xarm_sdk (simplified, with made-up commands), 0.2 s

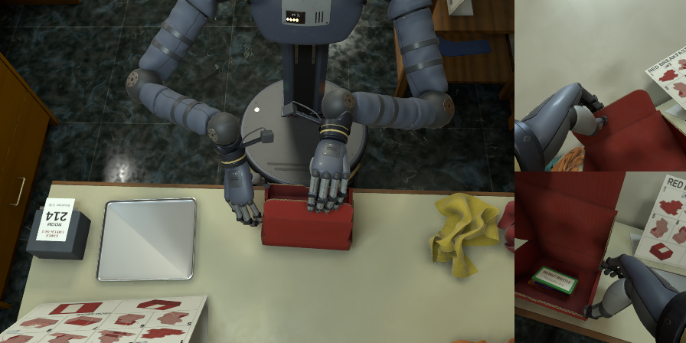R 578 -90 89, 1 40 -92, 100 -7 -2, 80, tips 19 0 124, 24 95 126, 4 94 125, -13 95 121, -27 94 107. L 647 31 266, 73 -15 -67, -67 2 -74, 0, tips 16 -37 123, 20 -52 125, 4 -50 124, -13 -50 122, -28 -56 110. Base. Camera 1015 6 1218, -42 -9 -90, -7 100 -7
right.set_servo_cartesian([578.1, -90.0, 89.1, -178.9, -23.5, 85.8])
right.set_gripper_position(706)
right.move_thumb(19.2, -0.4, 124.1)
right.move_index(23.5, 94.9, 126.1)
right.move_middle(3.9, 93.8, 125.4)
right.move_ring(-12.7, 94.7, 121.3)
right.move_little(-27.1, 94.5, 107.2)
left.set_servo_cartesian([647.0, 31.2, 265.7, -131.9, -5.2, -97.2])
left.set_gripper_position(0)
left.move_thumb(15.6, -37.0, 123.4)
left.move_index(20.3, -51.6, 124.7)
left.move_middle(4.2, -50.4, 124.3)
left.move_ring(-12.5, -49.8, 122.2)
left.move_little(-28.1, -55.7, 109.6)
base.move(0.0, 0.0, 0.0)

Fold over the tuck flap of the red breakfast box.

right.set_servo_cartesian([577.4, -89.1, 66.8, -178.0, -22.3, 85.0])
right.set_gripper_position(699)
right.move_thumb(15.4, 0.6, 124.3)
right.move_index(20.7, 95.6, 125.9)
right.move_middle(3.9, 93.3, 125.5)
right.move_ring(-12.7, 94.6, 121.3)
right.move_little(-27.3, 96.1, 107.2)
left.set_servo_cartesian([640.7, 31.9, 255.2, -120.8, -4.0, -97.6])
left.move_thumb(18.4, -62.2, 112.2)
left.move_index(19.7, -39.1, 119.3)
left.move_middle(4.1, -44.9, 120.7)
left.move_ring(-12.0, -44.3, 119.5)
left.move_little(-27.1, -52.8, 108.8)
